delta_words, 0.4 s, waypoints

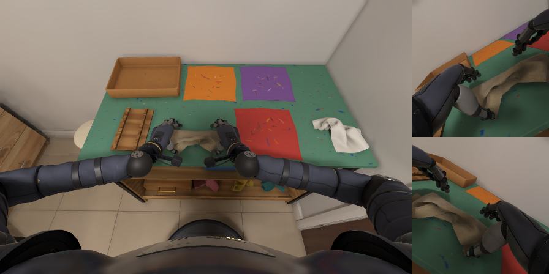R 37 589 358, -27 90 36, -12 -40 91, 90, tips 16 -6 124, 21 99 125, 4 99 126, -12 100 122, -27 96 106. L -111 589 360, 26 90 36, -10 40 -91, 90, tips 16 5 124, 21 -99 126, 4 -99 125, -12 -100 121, -28 -100 105. Base. Head 0 58. Camera 1404, 0 85 53, 100 0 0

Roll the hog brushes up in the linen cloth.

R right 8 down 1 near 1 cw 1 tipright 1 open 3t496497499i500500500m500499500r500500500l499503498 L left 8 down 1 ccw 1 tipleft 1 open 4t495504499i500500500m500500500r500500500l500500500 B500500500 E501500
